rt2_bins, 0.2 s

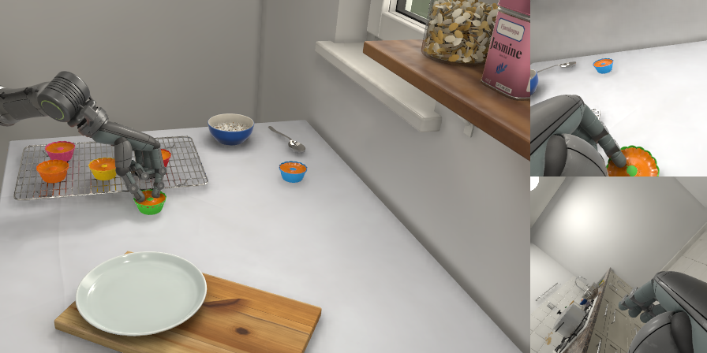R 575 -538 330, 93 35 -7, 35 -94 1, 114, tips 18 -13 147, 25 124 148, 5 125 149, -15 125 145, -33 123 122. L 550 427 34, 38 -20 -91, -47 -88 0, 5, tips 19 -39 147, 19 -72 149, 7 -52 88, -12 -48 79, -25 -47 71. Camera 1208 -381 629, -39 79 -47, 88 46 5

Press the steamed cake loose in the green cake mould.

0 128 128 128 128 128 128 0 128 128 128 128 128 128 128 128 128 128 128 128 128 128 128 130 128 139 128 128 128 233 128 128 128 127 127 128 128 128 128 128 128 128 128 128 128
